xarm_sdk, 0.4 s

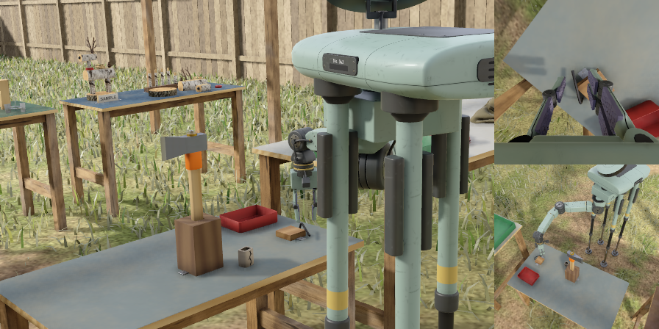R 826 -157 85, -1 -2 -100, 39 92 -2, 39. Base. Camera -1097 818 784, 90 -37 -24, -39 -92 -4
arm.set_servo_cartesian([826.0, -157.4, 85.3, -179.1, 0.0, 157.1])
arm.set_gripper_position(274)
base.move(0.0, 0.0, 0.0)

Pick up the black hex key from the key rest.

arm.set_servo_cartesian([826.1, -155.9, 72.5, -172.4, 1.6, 160.8])
arm.set_gripper_position(211)
base.move(0.0, 0.2, 0.0)
